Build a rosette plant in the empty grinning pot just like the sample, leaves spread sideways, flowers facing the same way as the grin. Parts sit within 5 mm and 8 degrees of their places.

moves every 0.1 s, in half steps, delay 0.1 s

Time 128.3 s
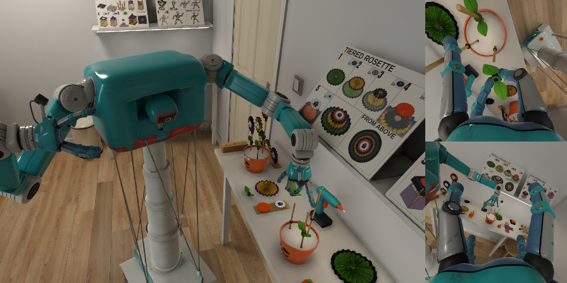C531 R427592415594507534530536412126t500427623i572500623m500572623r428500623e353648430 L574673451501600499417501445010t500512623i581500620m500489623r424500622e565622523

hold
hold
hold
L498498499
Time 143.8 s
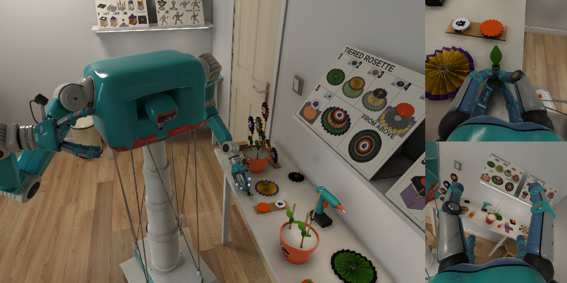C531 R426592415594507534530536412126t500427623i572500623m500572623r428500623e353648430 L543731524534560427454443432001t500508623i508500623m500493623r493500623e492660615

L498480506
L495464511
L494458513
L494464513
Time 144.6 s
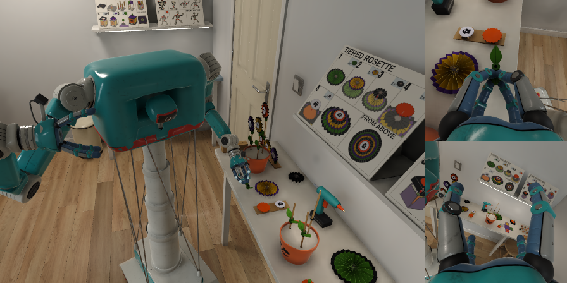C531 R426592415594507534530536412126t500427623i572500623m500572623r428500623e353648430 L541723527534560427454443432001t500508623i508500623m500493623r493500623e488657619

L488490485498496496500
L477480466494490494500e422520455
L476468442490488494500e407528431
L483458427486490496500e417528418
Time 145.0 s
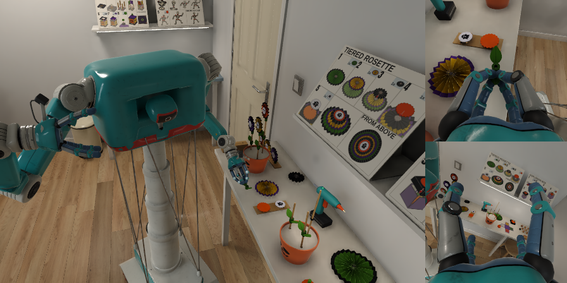C531 R426592416594507534530536412126t500427623i572500623m500572623r428500623e353648430 L538719520540555427456442432001t500508623i508500623m500493623r493500623e475660611

L496448417485494497500e448528419
L509444416486498500500
L520440418489504502500
L527438420491508503500
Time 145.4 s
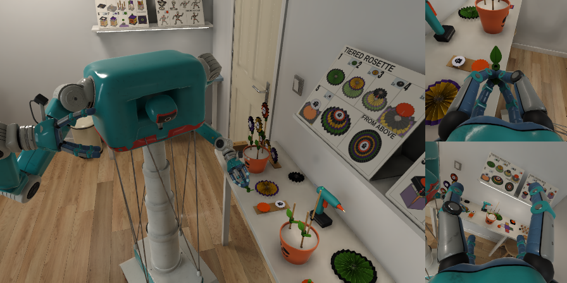C531 R426592415594507534530536412126t500427623i572500623m500572623r428500623e353648430 L539707502541548422457435437001t500508623i508500623m500493623r493500623e469666595

L532436423492508505500
L539436425494510506500
L541434429495510504500
L543432433498510503500
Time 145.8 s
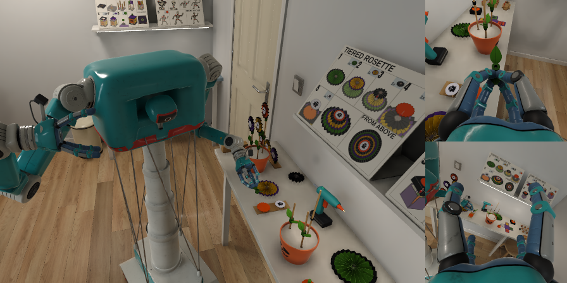C531 R426592415594507534530536412126t500427623i572500623m500572623r428500623e353648430 L547694486533545417454431444001t500508623i508500623m500493623r493500623e478674581

L547430435501510503500
L547430438502510501500
L549428439503508502500e596512436
L551428442506508502500
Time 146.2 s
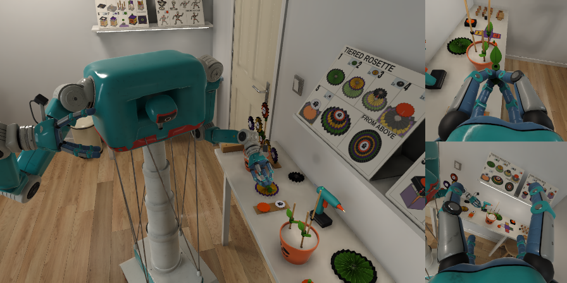C531 R426592415594507534530536412126t500427623i572500623m500572623r428500623e353648430 L555681473527546416452431446001t500508623i508500623m500493623r493500623e491677570

L553426444507508500500
L552426445508506498500
L552426445511506498500i491501495r510501494
L552424448512506496500t500493496i491501495r510501494
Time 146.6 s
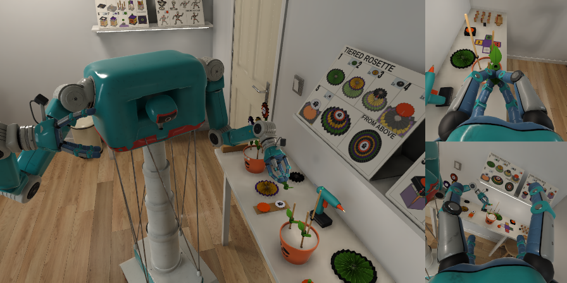C531 R426592415594507534530536412126t500427623i572500623m500572623r428500623e353648430 L568664460523552418448435444001t500508623i508500623m500493623r493500623e518675551

L552430452515504495500i491501495r510501494e582456427
L551438457515502495500i491501495r510501494e570452431
L540458467510500495500i491501496r510501495e552460455
L530476479508500495500i491501496r510501495e542472482
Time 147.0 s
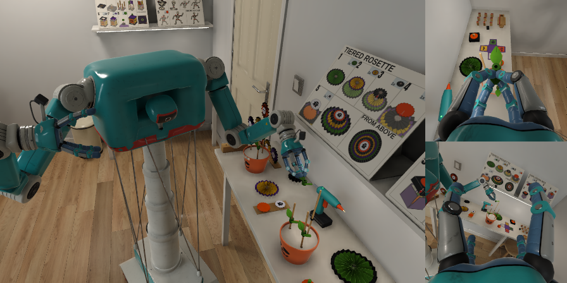C531 R427592415594507534530536412126t500427623i572500623m500572623r428500623e353648430 L578653451522559422445442440001t500507623i508500623m500493623r493500623e531667539

L515490491i491501495r510501495e527484496
Li491501495r510501495
Li491501495r510501495
Li491501495r510501495
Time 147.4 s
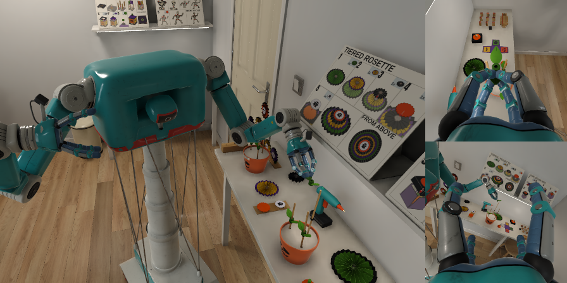C531 R427592415594507534530536412126t500427623i572500623m500572623r428500623e353648430 L581651449523561424444444438001t500507623i508500623m500493623r493500623e537663537

Li491501495r510501494
Li491501495r510501494
Li491501495r510501495
Li491501495r510501495
Li491502495r510502495
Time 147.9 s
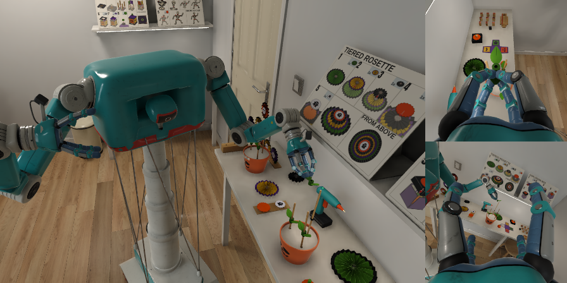C531 R427592415594507534530536412126t500427623i572500623m500572623r428500623e353648430 L581651449523561424444444439001t500507623i508500623m500493623r493500623e537663537

Li491502495r510502494
Li491502495r510502494
Li491502495r510502495
Li491502495r510502495
Li491502495r510502495
Li491502495r510502494
Li491502495r510502494
Li491502495r510502494
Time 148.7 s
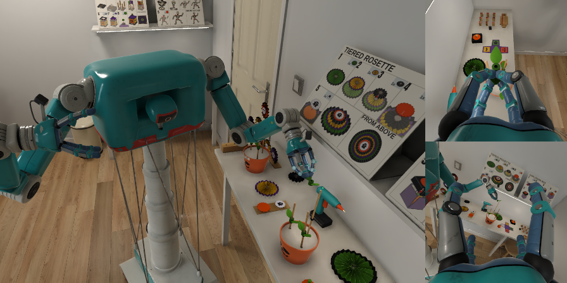C531 R427592415594507534530536412126t500427623i572500623m500572623r428500623e353648430 L581652449523561424444444439001t500507623i508500623m500493623r493500623e537663537

Li491502495r510502495
Li491502495r510502495
L502498501i491502495r510502495
L506498499i491502495r510502494
L508498498i491502495r510502494
L509498497498498499500i491502495r510502494
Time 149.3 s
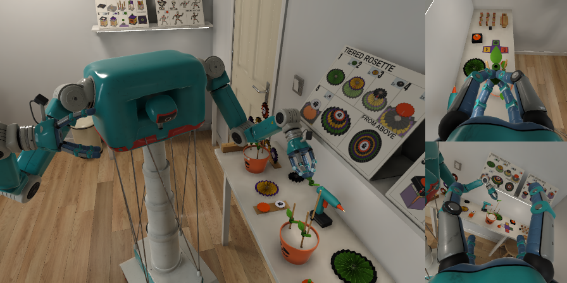C531 R427592415594507534530536412126t500427623i572500623m500572623r428500623e353648430 L581652449523561424444444439001t500507623i508500623m500493623r493500623e537663537

L509500497i491502495r510502495
L508500495i491502495r510502495
L509498497497500501500i491502495r510502495
L509498497i491502495r510502494
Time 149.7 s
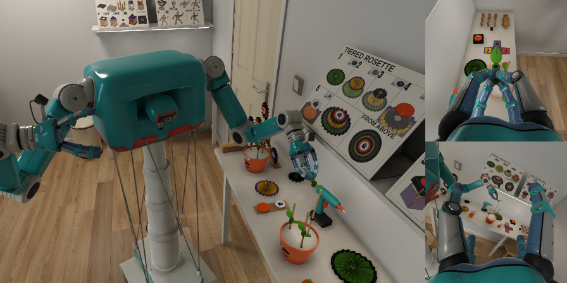C531 R427592415594507534530536412126t500427623i572500623m500572623r428500623e353648430 L584652447524560424445444439001t500507623i508500623m500493623r493500623e538662537

L509500497i491502495r510502494
L509500497498500499500i491502495r510502494
L509498497i491502495r510502495
L509498497i491502495r510502495
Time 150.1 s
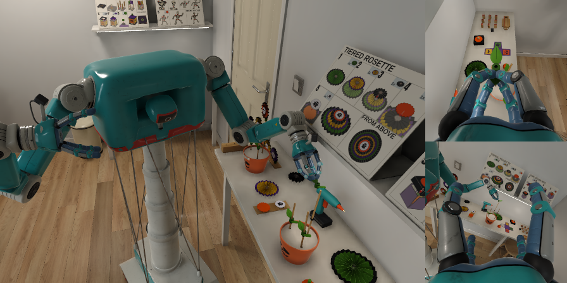C531 R427592415594507534530536412126t500427623i572500623m500572623r428500623e353648430 L586653446524559423445443439001t500507623i508500623m500493623r493500623e539662536

L508500495i491502495r510502495
L508502495498498499500i491502495r510502494
L507504497i491502495r510502494
L504508498i491502494r510502494
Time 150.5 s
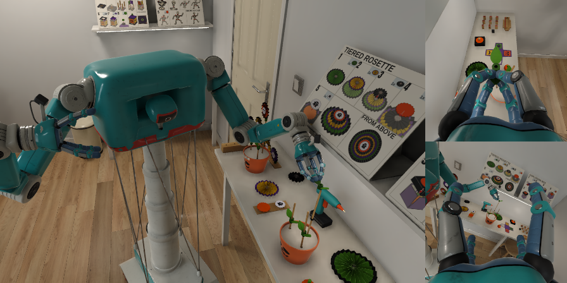C531 R427592415594507534530536412126t500427623i572500623m500572623r428500623e353648430 L588653445525558422445443439001t500507623i508500623m500493623r493500623e539661536

L501508498i491502494m499509495r510502494
L498508499i491502495r510502495
L499506502i491502495r510502494
Li491502495r510502494
